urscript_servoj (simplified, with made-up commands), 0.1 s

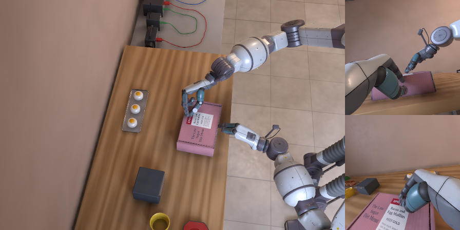R joints 53 42 -50 101 50 -35 62, 751 -49 90, 7 74 -67, 100 -2 9, 0, tips 22 53 149, 27 67 155, 9 55 82. L joints 33 38 -65 119 -62 -53 113, 588 -8 50, 75 -41 -53, -62 -15 -77, 3, tips 21 -41 153, 24 -75 155, 9 -54 92. Torso joints 524. Base. Camera 696 956 1582, 7 -55 -83, -99 -12 -1
right: servoj([0.9260, 0.7269, -0.8640, 1.7693, 0.8704, -0.6052, 1.0778])
right: rq_move(255)
right: set_thumb([0.022, 0.053, 0.149])
right: set_index([0.027, 0.067, 0.155])
right: set_middle([0.009, 0.055, 0.082])
left: servoj([0.5754, 0.6691, -1.1285, 2.0744, -1.0841, -0.9318, 1.9760])
left: rq_move(248)
left: set_thumb([0.021, -0.041, 0.153])
left: set_index([0.024, -0.075, 0.155])
left: set_middle([0.009, -0.054, 0.092])
set_torso([0.524])
set_base([0.000, 0.000, 0.0000])

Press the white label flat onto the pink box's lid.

right: servoj([0.9009, 0.7336, -0.8545, 1.8007, 0.8401, -0.6132, 1.0998])
right: set_thumb([0.022, 0.057, 0.148])
right: set_index([0.029, 0.057, 0.152])
right: set_middle([0.009, 0.055, 0.081])
left: servoj([0.5774, 0.6691, -1.1270, 2.0751, -1.0800, -0.9321, 1.9737])
left: rq_move(247)
left: set_thumb([0.022, -0.040, 0.153])
set_base([0.000, 0.000, -0.0002])
